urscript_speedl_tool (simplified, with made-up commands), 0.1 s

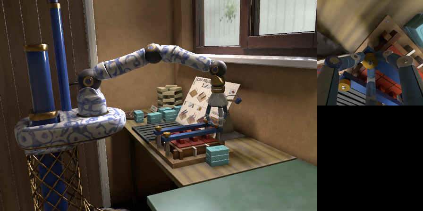R 254 363 1197, 0 100 0, -84 0 -54, 24, tips 0 -19 146, 18 9 146, -16 13 146. Base. Camera 468, -1 21 98, 100 4 0

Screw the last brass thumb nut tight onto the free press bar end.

speedl(in_tool([0.000, 0.000, 0.000, 0.00, 0.00, 0.00]), a=5)
rq_move(238)
set_thumb([-0.005, -0.081, 0.051])
set_index([0.125, 0.016, 0.080])
set_middle([-0.072, 0.100, 0.080])
set_base([0.000, 0.000, 0.00])
